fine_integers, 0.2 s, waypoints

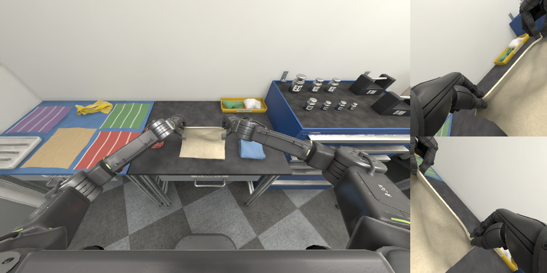R 613 -101 947, 34 9 -93, 90 25 35, 0, tips 12 33 106, 20 40 105, 7 44 107, -9 36 47, -19 35 43. L 612 110 946, 34 -9 -93, -91 23 -36, 0, tips 14 -33 106, 21 -43 106, 2 -40 105, -9 -36 47, -18 -35 43. Base. Head 0 50. Camera 131 0 1447, 64 0 -77, 0 -100 0
61316,-10062,94714,17533,22976,4195,0,1212,3268,10557,2045,4034,10500,687,4360,10667,-855,3591,4664,-1852,3535,4267,61214,11002,94647,-17699,22865,-4219,0,1392,-3282,10626,2104,-4303,10579,194,-3965,10501,-893,-3588,4705,-1841,-3528,4296,0,0,0,-13,8739

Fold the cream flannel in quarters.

62372,-10062,93238,17601,23004,4165,0,1430,5135,9861,1688,3168,10129,412,3368,10153,-901,3530,4711,-1819,3542,4277,62212,11011,93203,-17697,22898,-4050,0,1437,-5488,9833,1753,-3308,10183,484,-3344,10075,-861,-3565,4710,-1785,-3458,4271,4,-10,0,8,8739
